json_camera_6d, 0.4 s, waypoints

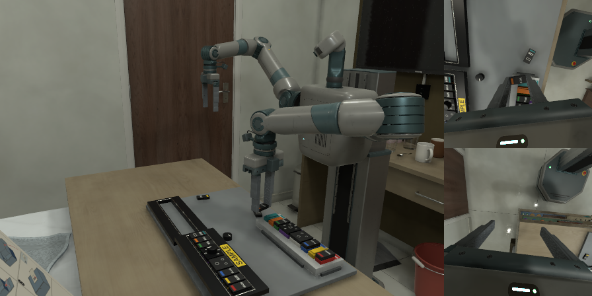R -58 -205 1721, 0 96 28, 40 26 -88, 128. L 120 173 1050, -2 96 29, 74 -18 64, 44. Base. Camera 545, 1 -96 -28
{"right": {"position": [-0.058, -0.205, 1.721], "rotation": [0.916, -0.110, 0.386, 0.402, 0.258, -0.879], "gripper": 0.128}, "left": {"position": [0.120, 0.173, 1.050], "rotation": [-0.669, -0.226, 0.708, 0.743, -0.183, 0.643], "gripper": 0.044}, "base": [0.000, 0.000, 0.000]}

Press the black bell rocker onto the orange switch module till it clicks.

{"right": {"position": [-0.058, -0.206, 1.721], "rotation": [0.916, -0.109, 0.387, 0.402, 0.260, -0.878], "gripper": 0.128}, "left": {"position": [0.165, 0.195, 1.026], "rotation": [-0.447, -0.265, 0.855, 0.895, -0.128, 0.428], "gripper": 0.031}, "base": [0.000, 0.000, 0.000]}
